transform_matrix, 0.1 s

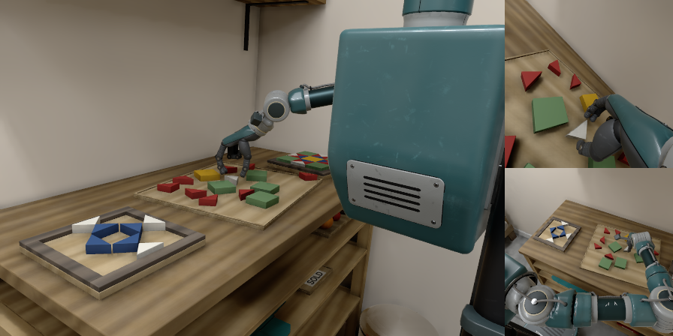R 613 -250 44, 4 1 -100, 93 36 4, 43, tips 15 18 125, 23 76 126, 6 76 126, -10 40 66, -22 39 59. Base. Camera -108 495 330, 64 -73 -26, -74 -67 5
matrix: -0.360 0.932 0.037 0.613 0.933 0.360 0.006 -0.250 -0.008 0.037 -0.999 0.044; gripper: 0.043; thumb: 0.015 0.018 0.125; index: 0.023 0.076 0.126; middle: 0.006 0.076 0.126; ring: -0.010 0.040 0.066; little: -0.022 0.039 0.059
base: 0.000 0.000 0.000

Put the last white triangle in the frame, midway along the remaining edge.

matrix: -0.364 0.931 0.034 0.613 0.932 0.364 0.006 -0.250 -0.007 0.034 -0.999 0.034; gripper: 0.044; thumb: 0.015 0.017 0.125; index: 0.023 0.076 0.125; middle: 0.006 0.077 0.126; little: -0.021 0.039 0.059
